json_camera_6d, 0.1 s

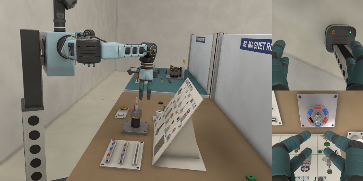R 43 26 1144, -4 97 23, 9 -23 97, 23, tips 19 -20 131, 19 20 131, -19 20 131, -19 -20 131. L -355 -200 1789, -5 97 23, 43 23 -87, 112, tips 19 66 131, 19 -66 131, -19 -66 131, -19 66 131. Base. Camera 1314, 5 -97 -23
{"right": {"position": [0.043, 0.026, 1.144], "rotation": [-0.995, -0.065, 0.080, 0.093, -0.228, 0.969], "gripper": 0.023, "thumb": [0.019, -0.020, 0.131], "index": [0.019, 0.020, 0.131], "middle": [-0.019, 0.020, 0.131], "ring": [-0.019, -0.020, 0.131]}, "left": {"position": [-0.355, -0.200, 1.789], "rotation": [0.900, -0.057, 0.433, 0.434, 0.232, -0.871], "gripper": 0.112, "thumb": [0.019, 0.066, 0.131], "index": [0.019, -0.066, 0.131], "middle": [-0.019, -0.066, 0.131], "ring": [-0.019, 0.066, 0.131]}, "base": [0.000, 0.000, 0.000]}

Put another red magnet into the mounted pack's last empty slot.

{"right": {"position": [0.036, 0.015, 1.109], "rotation": [-0.994, -0.069, 0.078, 0.092, -0.227, 0.969], "gripper": 0.023, "thumb": [0.019, -0.020, 0.131], "index": [0.019, 0.019, 0.131], "middle": [-0.019, 0.020, 0.131], "ring": [-0.019, -0.020, 0.131]}, "left": {"position": [-0.355, -0.200, 1.789], "rotation": [0.900, -0.058, 0.432, 0.433, 0.232, -0.871], "gripper": 0.112, "thumb": [0.019, 0.066, 0.131], "index": [0.019, -0.066, 0.131], "middle": [-0.019, -0.066, 0.131], "ring": [-0.019, 0.066, 0.131]}, "base": [0.000, 0.000, 0.000]}
